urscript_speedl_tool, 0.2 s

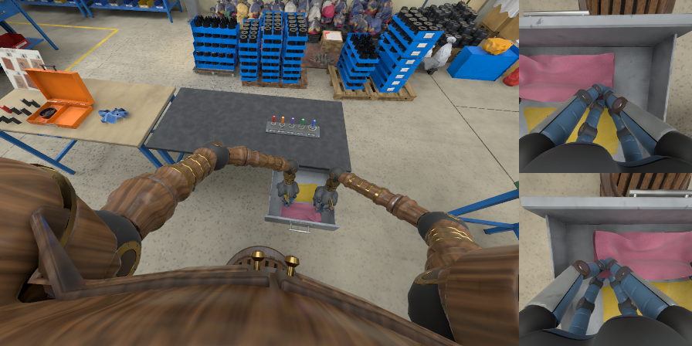R 358 1015 340, -11 94 -33, -60 20 77, 1, tips 0 -8 179, 10 0 184, 0 13 181, -11 4 181. L 159 1015 379, 0 94 -35, -80 -21 -56, 0, tips 0 6 182, 13 0 184, -1 -12 184, -12 -4 181. Base. Camera 1742, 0 86 50, 100 0 0

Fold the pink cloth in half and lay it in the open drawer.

speedl(in_tool([-0.035, 0.027, 0.036, 0.00, 0.00, 0.00]), a=5) # right
rq_move(255) # right
set_thumb([0.000, 0.000, 0.000]) # right
set_index([0.000, 0.000, 0.000]) # right
set_middle([0.000, 0.000, 0.000]) # right
set_ring([0.000, 0.000, 0.000]) # right
speedl(in_tool([-0.031, -0.030, 0.036, 0.00, 0.00, 0.00]), a=5) # left
rq_move(255) # left
set_thumb([0.000, 0.000, 0.000]) # left
set_index([0.000, 0.000, 0.000]) # left
set_middle([0.000, 0.000, 0.000]) # left
set_ring([0.000, 0.000, 0.000]) # left
set_base([0.000, 0.000, 0.00])
